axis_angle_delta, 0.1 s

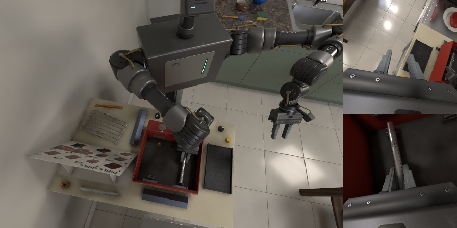R 442 -87 75, 53 -33 -78, -50 -86 2, 18. L 509 297 346, 60 -15 -79, -25 -97 0, 38. Base. Camera 576 -252 1027, -40 18 -90, 31 95 5

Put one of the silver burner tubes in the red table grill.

right position: 0.2 -0.2 -0.2; rotation: 0.03 0.14 0.99 3.5; gripper: 0.0
left position: 0.1 0.0 0.0
base: 0.0 0.0 0.0
